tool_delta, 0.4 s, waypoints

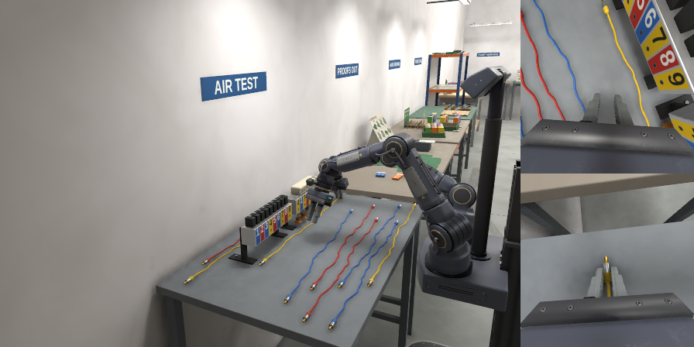R 402 731 2069, 23 90 36, 85 0 -53, 13. L 190 643 1546, -35 91 -24, -56 0 83, 24. Base. Camera 746, -1 27 96, 100 4 0

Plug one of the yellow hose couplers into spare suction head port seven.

R506509490500500500487 L500501500 B500500500
